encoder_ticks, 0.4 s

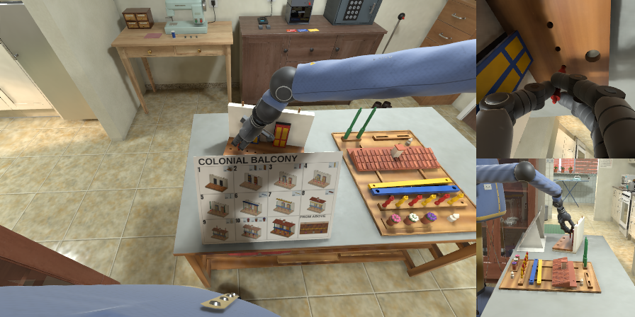R joints 97 10 -109 105 -46 -15 9, 709 253 874, 25 42 -87, -97 18 -19, 0, tips 0 -12 176, 15 3 174, -15 13 178. Torso joints 670. Base. Camera 129 27 1482, 60 25 -76, 38 -93 0
3150,2166,807,3247,1519,1881,2151,0,0,-12,176,15,3,174,-15,13,178,670,0,0,2048

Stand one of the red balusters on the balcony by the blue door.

3141,2164,803,3243,1524,1874,2145,0,0,-3,172,15,2,174,-15,-3,171,670,0,0,2048
